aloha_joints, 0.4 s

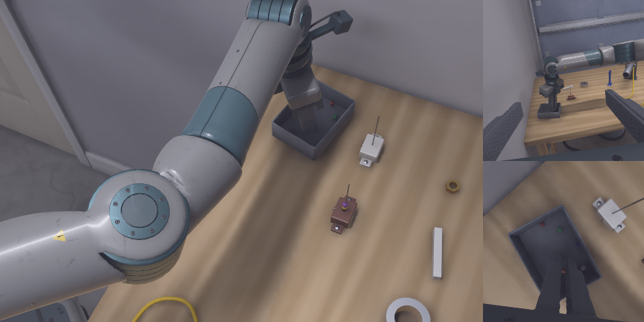R joints 78 11 -78 51 -114 84 54, 822 -111 35, 18 -5 -98, -25 -97 0, 8. L joints 31 35 20 131 -83 86 -8, 519 241 357, 49 -85 -21, -87 -50 2, 128. Torso joints 744. Camera 489 -593 864, 21 48 -85, 88 -48 -6
[0.537, 0.606, 0.344, 2.282, -1.456, 1.505, -0.137, 1.00, 1.366, 0.190, -1.359, 0.898, -1.990, 1.463, 0.944, 0.06, 0.744]

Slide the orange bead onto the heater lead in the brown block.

[0.536, 0.606, 0.344, 2.282, -1.456, 1.505, -0.137, 1.00, 1.367, 0.212, -1.357, 0.892, -1.927, 1.415, 0.558, 0.05, 0.744]
